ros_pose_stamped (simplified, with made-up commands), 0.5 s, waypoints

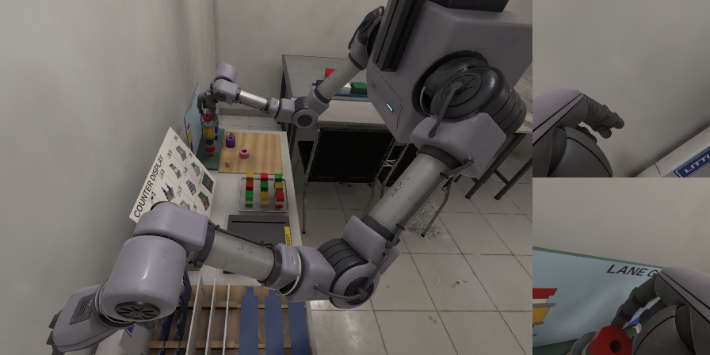R 584 -413 1043, 1 1 -100, 74 -68 0, 22, tips 14 20 124, 23 70 125, 5 45 63, -12 42 56, -28 39 51. L 615 441 1146, 0 -2 -100, -100 1 0, 96, tips 15 12 123, 26 -105 124, 5 -106 125, -16 -106 122, -40 -102 103. Base. Camera 402 605 1633, -7 -73 -68, -100 3 7
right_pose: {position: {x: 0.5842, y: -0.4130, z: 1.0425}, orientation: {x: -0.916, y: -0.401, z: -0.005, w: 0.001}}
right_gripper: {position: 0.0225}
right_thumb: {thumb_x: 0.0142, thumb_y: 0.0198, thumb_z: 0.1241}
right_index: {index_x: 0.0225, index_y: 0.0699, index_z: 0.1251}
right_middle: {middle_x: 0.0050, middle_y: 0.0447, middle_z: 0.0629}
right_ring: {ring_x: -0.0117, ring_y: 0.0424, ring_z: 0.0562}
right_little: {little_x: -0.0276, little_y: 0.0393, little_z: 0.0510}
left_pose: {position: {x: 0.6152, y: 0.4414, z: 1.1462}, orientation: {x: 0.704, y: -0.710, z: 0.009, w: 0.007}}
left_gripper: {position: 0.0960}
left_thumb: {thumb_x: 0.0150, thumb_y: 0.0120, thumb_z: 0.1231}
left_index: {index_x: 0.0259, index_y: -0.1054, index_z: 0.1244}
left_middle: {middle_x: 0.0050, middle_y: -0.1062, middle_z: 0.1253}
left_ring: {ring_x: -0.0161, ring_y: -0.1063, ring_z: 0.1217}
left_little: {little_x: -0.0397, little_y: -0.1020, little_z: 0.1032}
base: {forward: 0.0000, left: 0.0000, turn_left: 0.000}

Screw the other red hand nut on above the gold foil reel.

right_pose: {position: {x: 0.5816, y: -0.4103, z: 1.0423}, orientation: {x: -0.995, y: 0.103, z: -0.002, w: -0.001}}
right_gripper: {position: 0.0071}
right_thumb: {thumb_x: 0.0168, thumb_y: 0.0325, thumb_z: 0.1220}
right_index: {index_x: 0.0217, index_y: 0.0585, index_z: 0.1222}
right_middle: {middle_x: 0.0050, middle_y: 0.0442, middle_z: 0.0635}
right_ring: {ring_x: -0.0115, ring_y: 0.0416, ring_z: 0.0568}
right_little: {little_x: -0.0272, little_y: 0.0390, little_z: 0.0518}
left_pose: {position: {x: 0.6152, y: 0.4411, z: 1.1462}, orientation: {x: 0.704, y: -0.710, z: 0.010, w: 0.007}}
base: {forward: 0.0001, left: -0.0001, turn_left: 0.000}
